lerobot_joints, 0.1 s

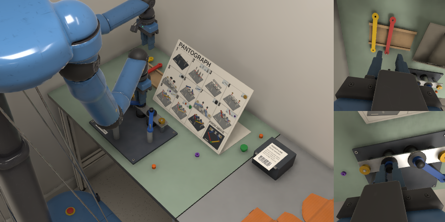R joints -32 15 81 0 -96 32, 462 23 880, 0 0 -100, -1 -100 0, 17. L joints -1 41 53 0 -94 0, 666 210 959, 1 0 -100, 0 -100 0, 34. Torso joints 781. Base. Camera -340 -1011 2146, 47 51 -72, 74 -67 0
{"right_j1.pos": -31.8, "right_j2.pos": 15.3, "right_j3.pos": 81.2, "right_j4.pos": 0.1, "right_j5.pos": -96.3, "right_j6.pos": 32.4, "right_grip.pos": 18, "left_j1.pos": -0.5, "left_j2.pos": 41.3, "left_j3.pos": 52.7, "left_j4.pos": 0.1, "left_j5.pos": -93.7, "left_j6.pos": 0.4, "left_grip.pos": 36, "t1.pos": 780.6, "forward.pos": 0.0, "left.pos": 0.0, "turn_left.pos": 0.0}

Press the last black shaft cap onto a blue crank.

{"right_j1.pos": -31.7, "right_j2.pos": 15.4, "right_j3.pos": 79.5, "right_j4.pos": 0.2, "right_j5.pos": -95.1, "right_j6.pos": 32.3, "right_grip.pos": 0, "left_j1.pos": -0.5, "left_j2.pos": 41.7, "left_j3.pos": 51.8, "left_j4.pos": 0.1, "left_j5.pos": -93.3, "left_j6.pos": 0.4, "left_grip.pos": 36, "t1.pos": 779.9, "forward.pos": -0.1, "left.pos": 0.0, "turn_left.pos": 0.0}
